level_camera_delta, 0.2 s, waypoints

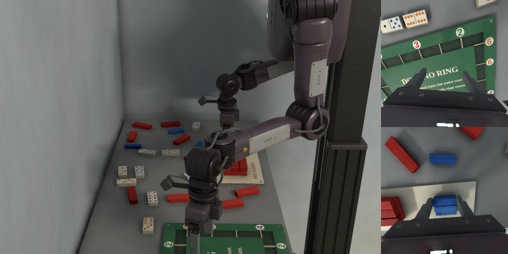R 128 775 1608, 0 100 0, 2 0 100, 59. L 30 737 970, 0 100 0, 36 0 93, 90. Base. Camera 813, 0 41 91, 100 0 0

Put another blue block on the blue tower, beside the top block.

R501505500500500500490 L500500500 B500500500
